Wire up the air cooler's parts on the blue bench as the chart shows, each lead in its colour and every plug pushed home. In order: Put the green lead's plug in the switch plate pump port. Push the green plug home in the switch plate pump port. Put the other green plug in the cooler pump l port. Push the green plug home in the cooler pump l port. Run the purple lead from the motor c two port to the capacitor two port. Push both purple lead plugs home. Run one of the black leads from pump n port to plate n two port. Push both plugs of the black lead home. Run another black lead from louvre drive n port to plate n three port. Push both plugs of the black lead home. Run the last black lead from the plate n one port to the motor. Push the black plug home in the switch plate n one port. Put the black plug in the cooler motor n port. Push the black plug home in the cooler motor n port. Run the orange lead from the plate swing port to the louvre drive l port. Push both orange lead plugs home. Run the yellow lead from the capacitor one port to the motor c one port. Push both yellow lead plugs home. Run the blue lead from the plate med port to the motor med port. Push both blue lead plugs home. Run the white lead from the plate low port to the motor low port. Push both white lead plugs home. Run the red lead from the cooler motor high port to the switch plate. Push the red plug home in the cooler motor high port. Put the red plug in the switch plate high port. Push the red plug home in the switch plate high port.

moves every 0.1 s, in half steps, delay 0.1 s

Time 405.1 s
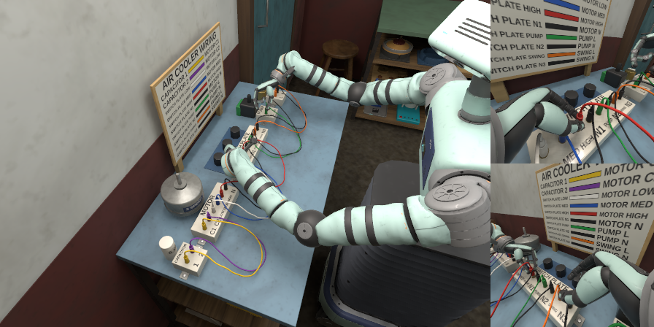C548 R512672477494569428400500509012t512522604i513556605m505537562e605665487 L493690436549568555580492440000t514469605i515450606m506462553e538663341

hold
hold
L502502500
L502504498
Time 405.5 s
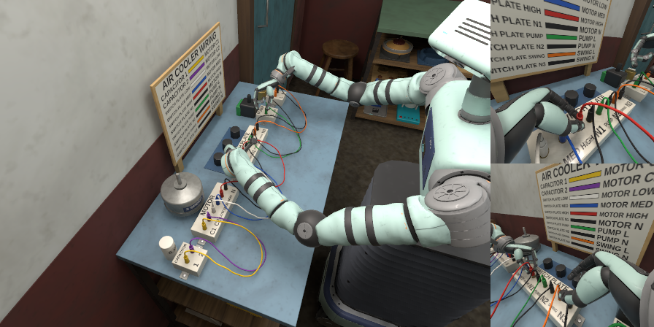C548 R512672477494569428400500509012t512522604i513556605m505537562e605665487 L493691436549568555580492440001t514469605i515450606m506462553e538663341

hold
L502504498
L502502500
L504502499
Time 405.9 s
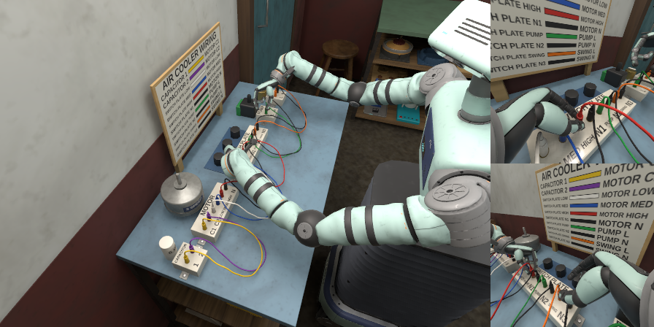C548 R512672477494569428400500509012t512522604i513556605m505537562e605665487 L493691436549568555580492440001t515469605i515450606m506462553e538663342

hold
L502504498
hold
L502502498
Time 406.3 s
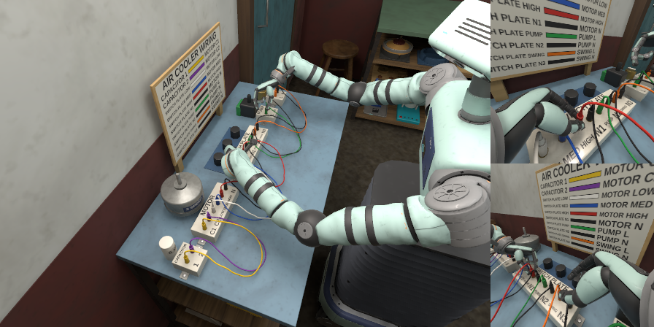C548 R512672477493569428400500509012t512522604i513556605m505537562e605665487 L493692436549567555580492440001t515469605i515450606m506462553e538663342

hold
hold
L502500498t499490496i500512496m500501502
L502498498t498499498i499503498m499502506
L502496498t498505499i498496499m499500506
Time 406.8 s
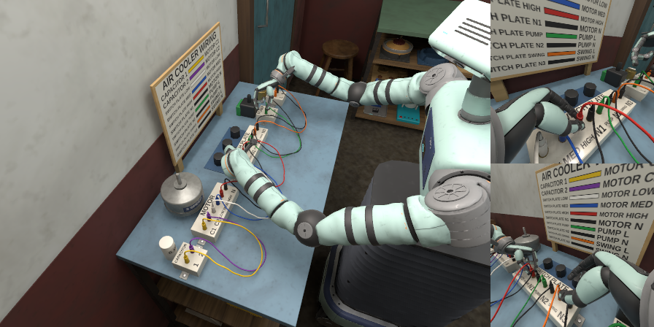C548 R512672477494569428400500509012t512522604i513556605m505537562e605665487 L493691436549568555580492440001t515469605i514450606m506462554e538663342

L502494498t498506499i498495499m499501507
L504488497503500504500t499506500m500500505
L506480499504500509500t499504500
L506478501504500511500t500501500i500499500
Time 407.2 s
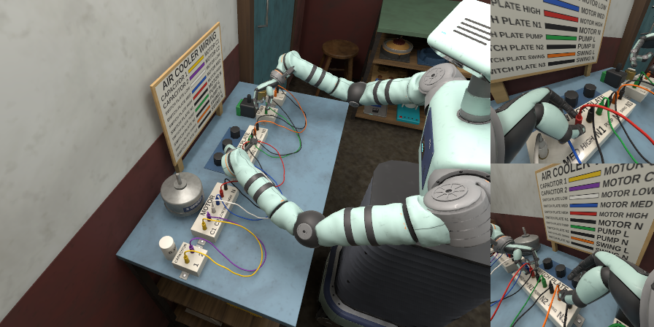C548 R512672477494569428400500509012t512522604i513556605m505537562e605665487 L493690436547568556580494440009t513476604i513446605m505463562e538663341

L506478501504500509500
L504486499503500506500
hold
hold
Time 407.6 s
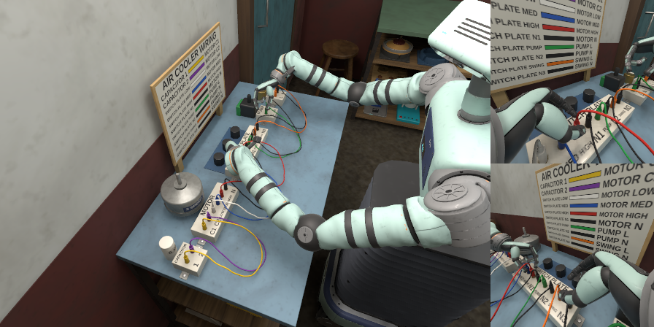C548 R512672477494569428400500509012t512522604i513556605m505537562e605665487 L493687437543569558580500440009t513476604i513446605m505463562e538664339

L502496500t500498500i500502500
L502494500t500496500i500504500
hold
Lt500496500i501504500
Lt500497500i501504500
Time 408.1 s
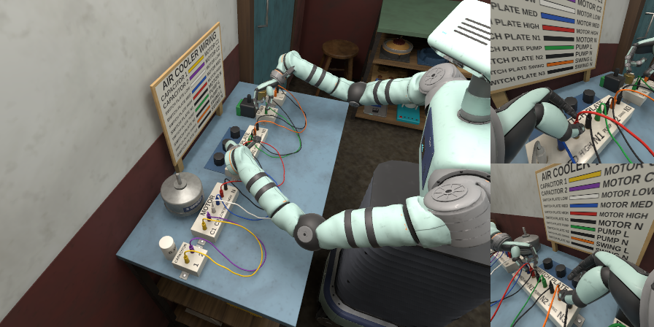C548 R512672477494569428400500509012t512522604i513556605m505537562e605665487 L493687437543569558580500440004t513473604i513449605m505463562e538664339

Lt500497500i501504500
Lt500497500i500504500
L502498498t500496500i500504500
L502504498t500499500i500505500
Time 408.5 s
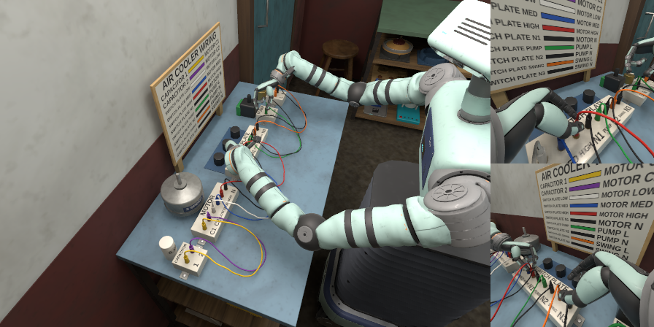C548 R512672477494569428400500509012t512522604i513556605m505537562e605665487 L493687437543569558580500440000t513470604i514453606m505463562e538664340

L504512499t500497499i501503499
L504516499t500494498i501507497m500500497
L502522498t499491497i501508496
L502522498t499489496i501507496
